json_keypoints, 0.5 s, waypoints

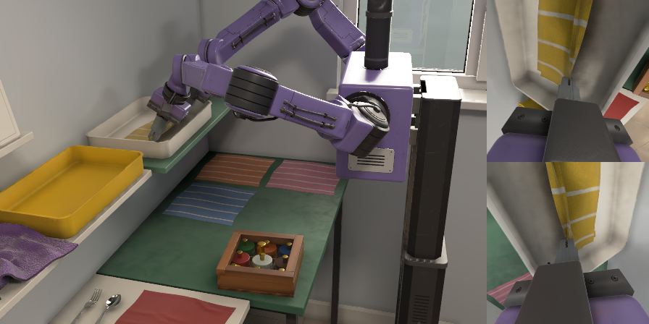R 594 -37 1164, 50 -3 -87, 86 -5 50, 2. L 607 150 1167, 51 -3 -86, -86 5 -51, 2. Base. Camera 22 1445 1709, 24 -88 -41, -97 -24 -3
{"right": {"points": [534.7, -32.7, 1268.2, 584.8, -36.0, 1158.7, 604.2, -37.2, 1169.8]}, "left": {"points": [545.9, 152.9, 1270.2, 597.7, 150.2, 1161.4, 616.5, 149.1, 1172.6]}, "base": [0.0, 0.0, 0.000]}

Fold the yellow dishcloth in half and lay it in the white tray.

{"right": {"points": [527.7, -31.2, 1261.3, 578.7, -34.5, 1152.2, 596.1, -35.6, 1162.2]}, "left": {"points": [539.8, 152.6, 1263.7, 592.3, 149.9, 1155.4, 609.4, 148.9, 1165.5]}, "base": [-0.1, 0.0, 0.000]}
